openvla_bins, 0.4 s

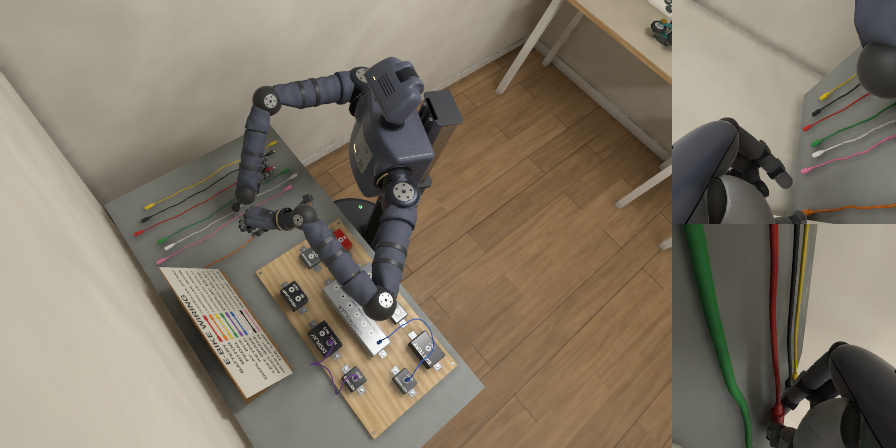R -254 -204 1670, 59 -16 79, -57 -77 27, 0, tips 15 40 123, 15 61 127, 7 45 63, -10 43 56, -20 38 54. L -263 19 1351, -50 55 67, 81 58 12, 10, tips 15 -29 124, 15 -65 125, 6 -43 74, -10 -40 66, -22 -39 59. Base. Camera 1448, 12 -43 -89

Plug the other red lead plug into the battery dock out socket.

131 115 102 102 109 115 0 128 127 127 128 128 128 128 128 128 128 128 128 127 128 129 67 115 147 96 124 147 27 128 128 128 128 128 128 128 128 128 128 128 128 128 128 128 128 128 128
